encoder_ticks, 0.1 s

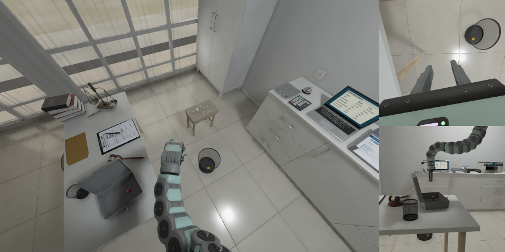R joints 42 5 -26 20 -49 -33 -43, 574 -105 851, 0 1 -100, 18 -98 -1, 44. Torso joints 448. Base. Camera 282 -33 1764, 48 -26 -84, -47 -88 0
2522,2109,1754,2271,1487,1673,1562,44,448,0,0,2048

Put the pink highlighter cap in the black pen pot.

2521,2109,1754,2271,1486,1673,1562,44,448,1,62,2048
